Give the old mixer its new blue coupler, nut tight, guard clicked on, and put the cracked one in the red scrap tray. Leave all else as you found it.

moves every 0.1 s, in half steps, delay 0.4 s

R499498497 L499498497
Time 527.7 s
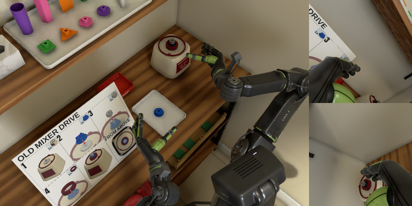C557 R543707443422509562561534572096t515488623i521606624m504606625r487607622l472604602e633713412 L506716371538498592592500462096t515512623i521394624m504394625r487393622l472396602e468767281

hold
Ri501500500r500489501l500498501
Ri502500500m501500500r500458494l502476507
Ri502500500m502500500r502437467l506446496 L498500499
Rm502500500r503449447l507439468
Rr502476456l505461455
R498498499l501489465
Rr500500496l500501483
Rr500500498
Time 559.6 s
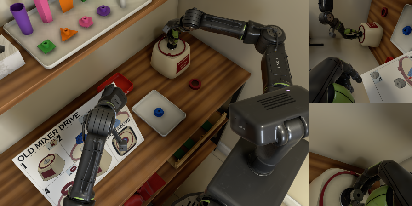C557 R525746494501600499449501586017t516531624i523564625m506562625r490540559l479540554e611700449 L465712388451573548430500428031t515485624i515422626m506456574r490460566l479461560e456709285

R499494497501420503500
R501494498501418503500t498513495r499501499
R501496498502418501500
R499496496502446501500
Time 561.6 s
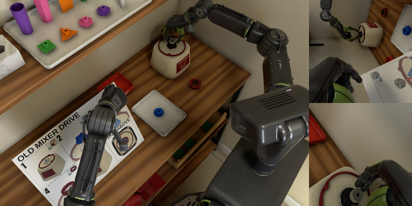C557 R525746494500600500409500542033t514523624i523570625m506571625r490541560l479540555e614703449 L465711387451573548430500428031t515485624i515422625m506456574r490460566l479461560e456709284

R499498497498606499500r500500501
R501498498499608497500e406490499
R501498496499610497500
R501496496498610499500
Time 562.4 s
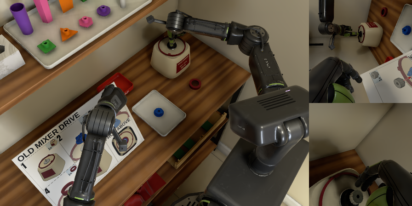C557 R525746495499600500534500594033t514523624i523571625m506571625r490540566l478540559e592700449 L465712388451573547430500428031t515485624i515422626m506456574r490460566l479461560e456709285

R504498495
hold
R503498497500500500500
Rt501505500i500491500m500491500
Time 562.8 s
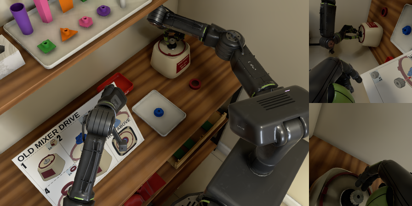C557 R525746495500600500584500553033t514522624i523571625m506571625r490540566l478540559e571701443 L465712387451573547430500428031t515485624i515422626m506456574r490460566l479461560e456709285

R499498497500496500500e499492497
R501498498500494500500i500496500m500496500
R503496497500494500500t500504500i500497500m500497500
R503496497500494500500
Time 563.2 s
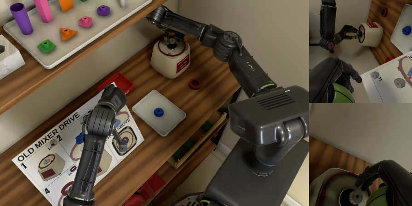C557 R526746494499600500587501550033t514522624i523571625m506571625r490540566l478540559e570701443 L465711387451573548430500428031t515485624i515422625m506456574r490460566l479461560e456709285

R503496497500490500500t500504500
R501496496502472501500t500504499
R501496498502438501500t500509497i499496498m500497498r500500498l501500498
R503496499502412501500t500511497i499494498m500495498r500500497
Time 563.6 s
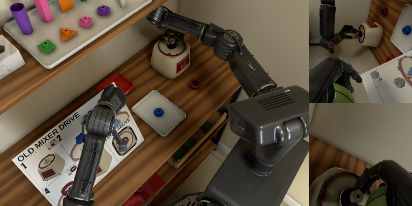C557 R525746494500600499585501553022t515527624i524564625m506564625r490540566l478540559e571700443 L465712387451573548430500428031t515485624i515422626m506456574r490460566l479461560e456709285

R503496499502400501500l501500497
R503496499502396501500t500512497m500495498r500500497e597498512
R501496498502396501500t500514496i499494498m500494497r500500497l500500498
R501494498502394501500t500515495i499493498l500500498
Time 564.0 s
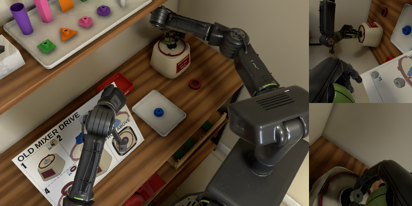C557 R525746494500600500569500573019t516529624i524563625m506562625r490540566l479540559e580700446 L465712387451573548430500428031t515485624i515422626m506456574r490460566l479461560e456709285

R501494498502396501500r500500497l500500498
R501494498501400503500m500493497l500501498
R501494498501406503500t499513496r500501497l500501498e535502495 Le500500500
R501494498501414503500
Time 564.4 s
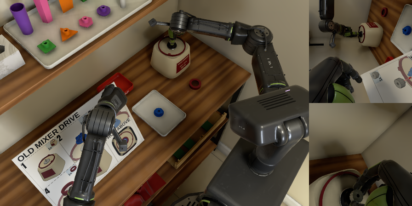C557 R525746494500600500498500600017t516530624i524562625m506562625r490540562l479540556e601700449 L465711387451573548430500428031t515485624i515422625m506456574r490460566l479461560e456709284

R501494498501420503500i498492497r500501498l500501498
R501494498500418500500
R501494498500418500500
R501494498499416502500r500501499
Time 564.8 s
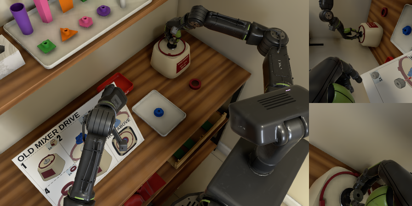C557 R525746494501600500435501576017t516531624i524563625m506562625r490540559l479540554e614702449 L465712388451573548430500428031t515485624i515422625m506456574r490460566l479461560e456709284

R501496498499416502500
R501496496502432501500
R501494496502464501500r499501499
R501494496t499510497i499493498m500494497l500500499
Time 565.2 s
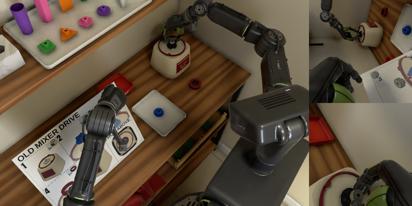C557 R525746494501600500401501516017t516531624i523563625m506562625r490541557l478541552e610704449 L465712387451573548430500428031t515485624i515422626m506456574r490460566l479461560e456709284

Rt499507498i499494498m500495498
hold
R501496496t499504499i500497499m500497499
R501496496500504500500t500501500i500499500m500499500l500500501
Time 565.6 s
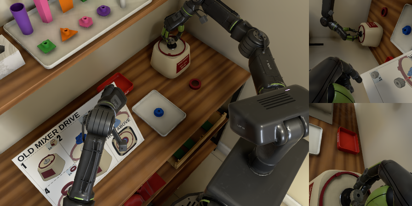C557 R525746495500600500404500470017t516531624i523563625m506562625r490542556l478542551e596705449 L465712387451573547430500428031t515485624i515422625m506456574r490460566l479461560e456709284

R501496496500522500500t500498500i500502500m500502500
R501496496500554500500t500496500i500504500m500504500e560498503
R503496497498578499500t500494500i500507500m500507500r500499502l501500501
R503496497497582501500i500507500r500499504l501499503
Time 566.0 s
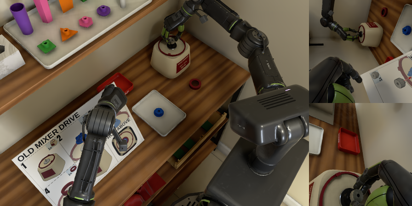C557 R525746495500600500405500469018t516530624i524563625m506563625r490543556l478542551e596705449 L465712388451573548430500428031t515485624i515422625m506456574r490460566l479461560e456709284

R499496496499582502500i500504500m500504500l501498505
R497496495499582502500r500499506l500499503
R497496495499582502500r500500504
R499498496498582499500r500501503l500500502
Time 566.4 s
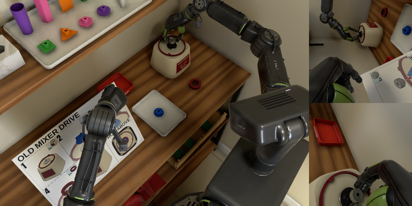C557 R526746495501600499401501513029t515525624i524569625m506568625r490542557l478542552e608704449 L465712388451573548430500428031t515485624i515422625m506456574r490460566l479461560e456709284

R501498498498590499500t500499500r500500502
R501498498498598499500r500500502
R501498498498604499500l501500502e427488506
R499498496498608499500r500499501
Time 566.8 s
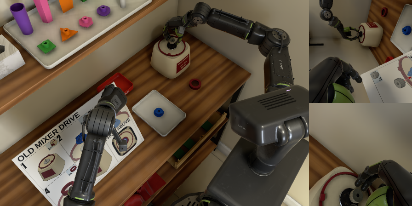C557 R525746494500600500427500568033t515523624i524571625m506571625r490541563l478540556e615703448 L465712387451573548430500428031t515485624i515422625m506456574r490460566l479461560e456709284

R501496496498610499500r500499501
R501498496499610497500l500499501
R501498496497604497500e387494480
R502500494497594497500
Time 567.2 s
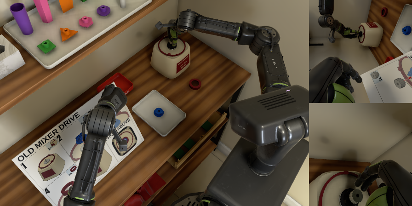C557 R525746495499600499493501600034t515523624i524571625m506571625r490541565l478540558e605701449 L465712388451573548430500428031t515485624i515422626m506456574r490460566l479461560e456709285

R502498494499582497500l501500500
R502498494498552499500
R502498494
hold
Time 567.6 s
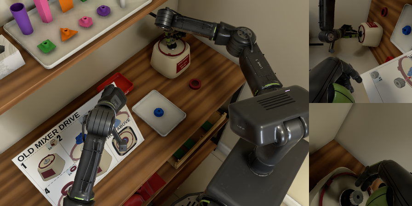C557 R525746495499600500567501574034t515523624i524571625m506571625r490540566l478539559e583700447 L465712387451573547430500428031t515485624i515422625m506456574r490460566l479461560e456709285

hold
R503500497500498500500t500503500i500496500m500495500
R501500496500496500500t500509500i500490500
R501498498500494500500i500496500m500495500
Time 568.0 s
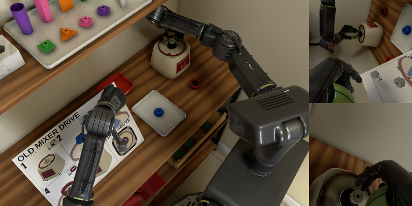C557 R525745494500600499587501550034t515523624i524571625m506571625r490540566l479539559e570700443 L465712387451573548430500428031t515485624i515422625m506456574r490460566l479461560e456709285

R501496498500494500500t500503500i500495500m500495500
R503496497502492501500i499500500m500499500
R503498497502482501500t500505498i499497499m500498499r500500499l500500499
R503498499500452500500t501511497i499495498m500496498r500500497l500500497
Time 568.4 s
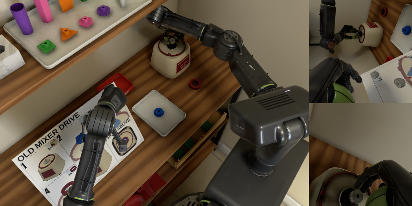C557 R525746494500600499586501552024t515527624i524565625m506567625r490540566l479539559e571700443 L465712387451573548430500428031t515485624i515422625m506456574r490460566l479461560e456709285

R502496501500420500500t501512497i499494498m500495498l501500497
R504496499502402501500t501512497i499493498r500500497e598496523
R503494499502398501500t501513496r500500497l501501498
R503494499502394501500l500500498
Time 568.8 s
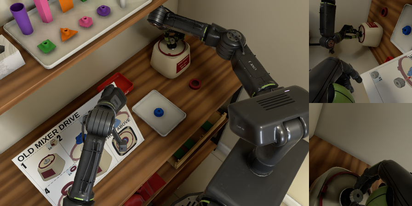C557 R525746494500600500578500562020t515529624i523564625m506564625r490540565l479539559e574700444 L465712387451573548430500428031t515485624i515422625m506456574r490460566l479461560e456709285

R501496498501392503500t500515496i499491498m500495498r500500497l500500498
R501494498501394503500r500501497l500500498e581502497 Le499500502
R501494498501398503500l500501498
R501494498501404503500i499490497r500501497l500501498
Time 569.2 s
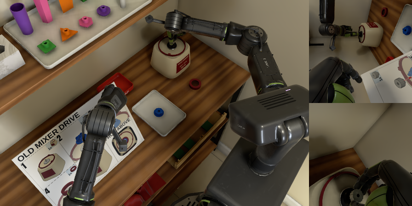C557 R525746494501600499516501599017t516530624i523563625m506562624r490540561l479540555e594700449 L465711387451573548430500428031t515485624i515422626m506456574r490460566l479461560e456709284

R499494497501412503500
R499494497502416501500
R499494497502418501500t500513496m499494498r500501499l500501499
R499494497501418503500
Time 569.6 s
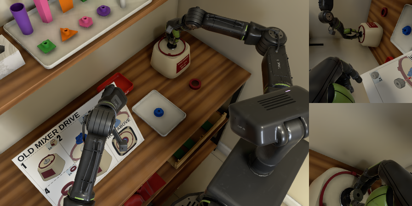C557 R526746494501600499441501581017t516532624i523564626m507562624r490541558l478540553e611701449 L465712388451573548430500428031t515485624i515422626m506456574r490460566l479461560e455709284

R501496498501418503500
R501496498502416501500r499501499e425502505
R499496496502420501500
R499496496502450501500
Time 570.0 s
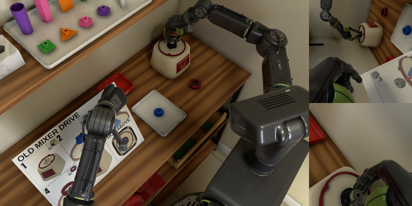C557 R525746494501600499405501530017t516531624i524563625m506562624r490542556l478541551e613704449 L465712388451573548430500428031t515485624i515422625m506456574r490460566l479461560e456709284

hold
hold
Rt500512497i499492498m500497499r500501500
Rt500507498i499495499m500498499
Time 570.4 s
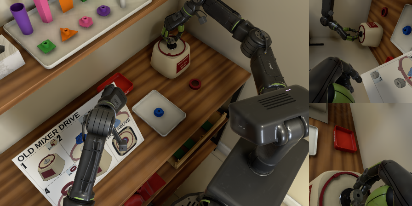C557 R525746495500600499404499472017t516531624i524563625m506561624r489543556l478542551e599705449 L465712388451573548430500428031t515485624i515422626m506456574r490460566l479461560e456708284

R501496496500502500500t500502500i500498500m500499500r500500499
R501496496500510500500t500499500i500501500m500501500r500499500
R501496496500540500500t500497500i500503500m500503500
R503496497500570500500t500496500i500505500m500505500
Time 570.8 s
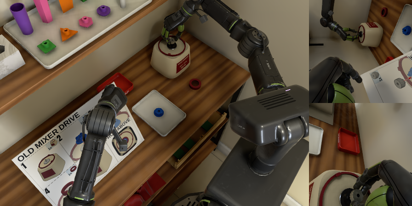C557 R525746495500600500405500469017t515531624i524563625m506562625r490543556l478542551e596705449 L465712387451573548430500428031t515485624i515422625m506456574r490460566l479461560e456708284

R503496497500582500500t500494500i500507500m500507500r500499504l501499504e573490496
R501496496499584502500m500506500r500499503l500499503
R497496495499582502500t500497500r500499507l501498506
R497498495497582501500l500500503
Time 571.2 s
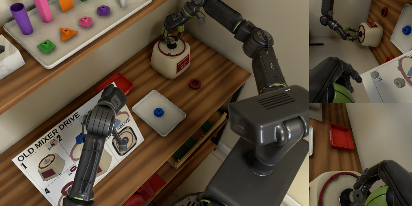C557 R525746495500600500400500490022t515528624i524565626m506564625r490542556l478541551e601705449 L465712388451573548430500428031t515485624i515422626m506456574r490460566l479461560e456708284

R499498497497582501500l500500503
R501496498500586500500r500500502l500500502
R501496496498594499500r500500502
R501496496498602499500
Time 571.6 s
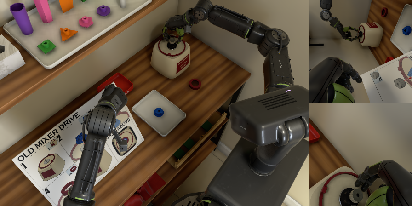C557 R525746494500600500414500551033t515523624i524571626m506570625r490541562l478540556e614703449 L465711387451573548430500428031t515485624i515422625m506456574r490460566l479461560e456708284

R499498497498606499500r500500502l501500501
R499498497498610499500e401494500
R501500496499610497500
R502498494499608497500
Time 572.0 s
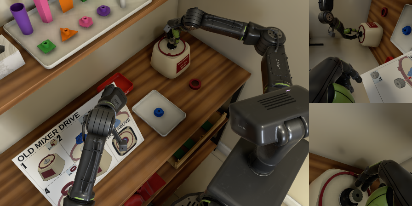C557 R526746494499600499465501594034t515522624i524571626m506571625r490541565l478540558e610701449 L465712388451573548430500428031t515485624i515422626m506456574r490460566l479461560e456708284

R502500494497598497500e388500476
R502498494496588499500
R502498494498566499500
R502500494499532497500
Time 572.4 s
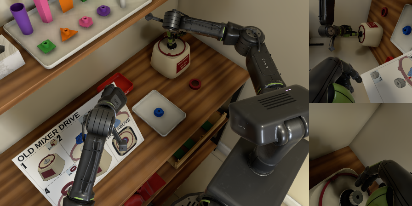C557 R525746495499600500545500589034t515522624i524571626m506571625r490541566l479540559e591700449 L465712388451573548430500428031t515485624i515422625m506456574r490460566l479461560e456708284

hold
R503498497500500500500
hold
hold
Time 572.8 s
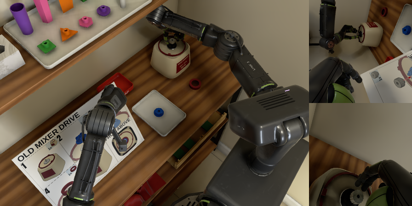C557 R525746495500600500586501551034t515522624i524571626m506571625r490541566l479540559e571701443 L465712387451573548430500428031t515485624i515422625m506456574r490460566l479461560e456708284

R501498496500496500500t500505500i500494499m501496500
R501496496500494500500
R501496496500494500500t500505500i500494500m500496500
R501496496500494500500t500504500i500496500m500496500
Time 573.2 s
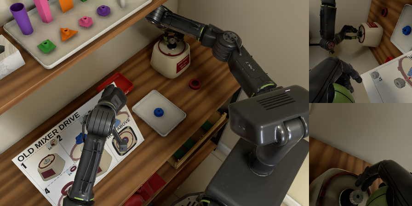C557 R525746494500600500587500550034t515522624i524571626m506571625r490541566l479540559e570701443 L465711387451573548430500428031t515485624i515422625m506456574r490460566l479461560e456708284

R503498497500492500500t500504500i500496500m500496500
R503498499502484501500t500504500m500496500
R503498499502454501500t500504499i500498500m500500499r500500499e551496517
R503496499502420501500t501508498i499497499m500499499r500500497l500500498
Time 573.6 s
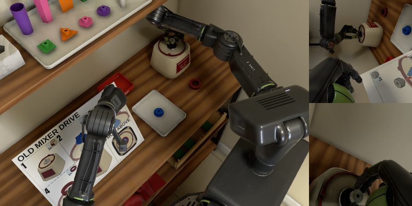C557 R525746494500600499585500553024t515527624i524565625m506566625r490541566l479540559e571701443 L465712387451573548430500428031t515485624i515422625m506456574r490460566l479461560e456708284

R503496499500402500500t501512496i499495498m500496498
R503496499500396500500t500513496i499494498r500500497l501500497
R503496499501394503500t499514495i499494498m499495498r500500497e598502509
R503496499501394503500l501501498
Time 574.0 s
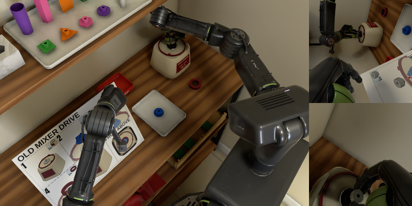C557 R525746494500600500568500574019t516529625i524563625m506564625r490541566l479540559e577700446 L465712387451573548430500428031t515485624i515422625m506456574r490460566l479461560e456708284

R503494499502396501500t499515495i499492498m500493498r500500497l500500498
R503494499502398501500l500500498
R502494501501404503500r500501497l500500498
R502494501501412503500e524502497
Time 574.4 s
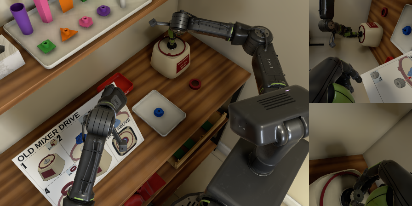C557 R525746494500600499495501600017t517531624i524563625m506563624r490540562l479540556e599701449 L465711387451573548430500428031t515485624i515422626m506456574r490460566l479461560e456708284

R503494499501418503500t498514496r500501497l500501498 Le501506509
R501494498501418503500
R500494500502418501500
R500496500502418501500r500501499l500501499
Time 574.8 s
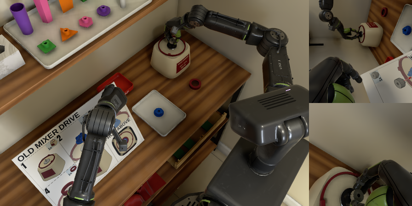C557 R525746494501600499434501575017t516531624i524562625m507563625r490541560l479540554e613703449 L465712388451573548430500428031t515485624i515422625m506456574r490460566l479461560e456708284

R500496500501416503500
R501496498499420502500
R501496498500450500500
hold
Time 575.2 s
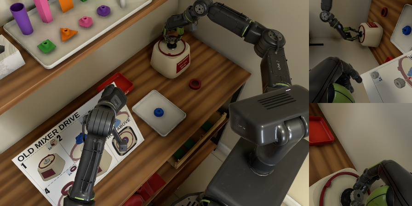C557 R525746494501600500401501515017t516531624i524562625m507563625r490541557l478541552e611704449 L465712387451573548430500428031t515485624i515422625m506456574r490460566l479461560e456709285

hold
hold
R501496498500502500500t499511497i499495498m499495498
R501496498500510500500t500504499i500498499m500498499
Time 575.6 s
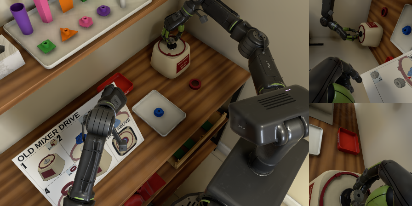C557 R525746494500600500405500469017t515531624i524562625m507563625r490542556l478542551e596705449 L465712388451573548430500428031t515485624i515422626m506456574r490460566l479461560e456709285

R501496498500540500500t500499500i500501500m500501500e547494503
R501496498500572500500t500497500i500503500m500503500
R503494497499584502500t500495500i500505500m500505500
R501496496499582502500t500493500i499508500m500507500r500499502l501498502
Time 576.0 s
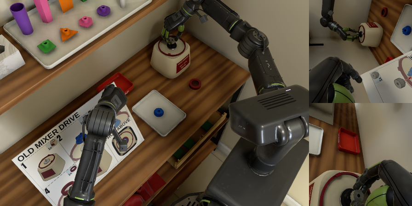C557 R525746494500600500404500470017t515531624i524562625m506563625r490542556l478542551e596705449 L465712387451573548430500428031t515485624i515422625m506456574r490460566l479461560e456709285

R499498496497580501500t500495500i499508500m500505500r500498506l500499503
R497496495497582501500i499504500r500500505l500498506
R499496497499584502500r500499503l500500504
R499496497500586500500i500499500r500500502l500500502
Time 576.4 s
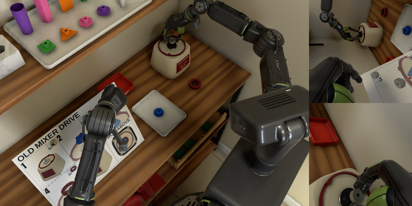C557 R526746495500600500402500522026t515527624i524567625m507567625r490542556l478542551e610704449 L465711387451573548430500428031t515485624i515422626m506456574r490460566l479461560e456709285

R501498496498594499500i500499500r500500502l500500502
R501498496498602499500r500500502
R499498497498606499500r500500502
R499498497498608499500r500500502l501500501e401494500
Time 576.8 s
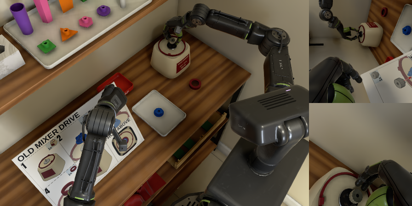C557 R525746495500600500434500575034t515523624i523572625m507571625r490541562l478540557e614702449 L465712388451573548430500428031t515485624i515422626m506456574r490460566l479461560e456709285

R501498496498610499500
R502498494497608497500
R502500494497598497500l500499501e392496476
R502500494497590497500r500499501
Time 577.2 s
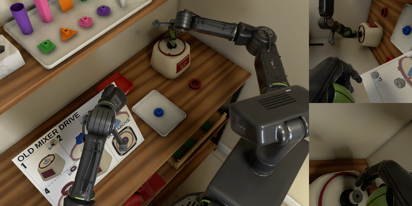C557 R525746495499600500505500600034t515523624i523571625m507571625r490541564l478540558e602701449 L465712387451573548430500428031t515485624i515422626m506456574r490460566l479461560e456709285

R502498494498566499500
R502500492498530499500
hold
R503498497500500500500
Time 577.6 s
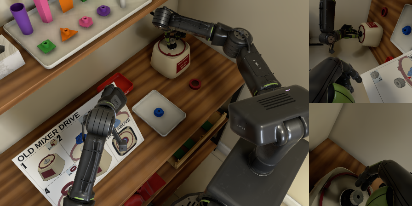C557 R525745495499600500573500568034t515523624i523571625m507571625r490541565l479539559e580700446 L465712387451573548430500428031t515485624i515422626m506456574r490460566l479461560e456709285

hold
Rt500509500i500490500m500490500
R499498496500496500500t500504500i500499500m500498500r500500499l500500499
R501498496500494500500i500497500m500497500r499500500l501500500
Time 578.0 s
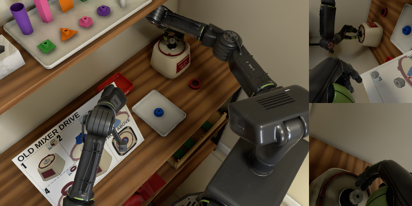C557 R525745494500600499587501550034t515523624i523571625m507571625r490540566l479539560e570700443 L465712387451573548430500428031t515485624i515422625m506456574r490460566l479461560e456709285

R503496499500494500500t500503500i500496500m500496500
R503496499500494500500i500495500m500495500
R501496496500492500500t500504500i500495500m500496500
R503498497502470501500t500504499i500499499m500500499
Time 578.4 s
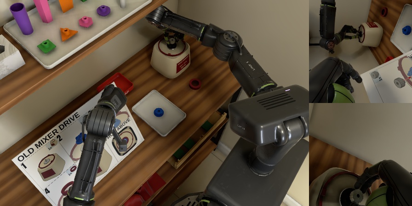C557 R525746494500600500586501552024t515528624i523567625m507566625r490540566l478539559e570700443 L465712387451573548430500428031t515485624i515422626m506456574r490460566l479461560e456709285

R503498499502434501500t501510497i499496498m499497498r500500497l500500498
R503496499502408501500t501516495i499492497m499494497e591496525
R503496499502398501500t501515495l501500497
R503494499502396501500i499491498m500494498r500500497l501501497
